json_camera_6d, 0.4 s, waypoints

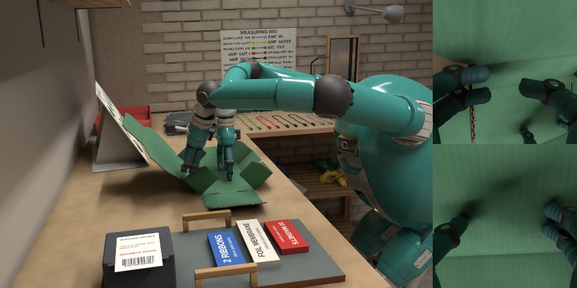R 32 85 1321, 3 96 28, -16 -27 95, 79, tips 0 -48 146, 12 47 147, -12 47 147. L -84 58 1176, -29 77 56, -5 -60 80, 26, tips 0 22 129, 12 -22 131, -12 -20 130. Base. Camera 455, -3 -96 -27
{"right": {"position": [0.032, 0.085, 1.321], "rotation": [-0.986, 0.071, -0.151, -0.165, -0.268, 0.949], "gripper": 0.079, "thumb": [0.000, -0.048, 0.146], "index": [0.012, 0.047, 0.147], "middle": [-0.012, 0.047, 0.147]}, "left": {"position": [-0.084, 0.058, 1.176], "rotation": [-0.955, -0.205, -0.216, -0.053, -0.598, 0.800], "gripper": 0.026, "thumb": [0.000, 0.022, 0.129], "index": [0.012, -0.022, 0.131], "middle": [-0.012, -0.020, 0.130]}, "base": [0.000, 0.000, 0.000]}

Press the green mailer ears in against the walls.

{"right": {"position": [0.033, 0.102, 1.326], "rotation": [-0.986, 0.078, -0.149, -0.165, -0.278, 0.946], "gripper": 0.086, "thumb": [0.000, -0.057, 0.145], "index": [0.012, 0.048, 0.146], "middle": [-0.012, 0.047, 0.148]}, "left": {"position": [-0.046, 0.056, 1.181], "rotation": [-0.933, -0.274, -0.232, -0.028, -0.589, 0.808], "gripper": 0.027, "thumb": [0.000, 0.022, 0.129], "index": [0.012, -0.022, 0.131], "middle": [-0.012, -0.021, 0.130]}, "base": [0.000, 0.000, 0.000]}
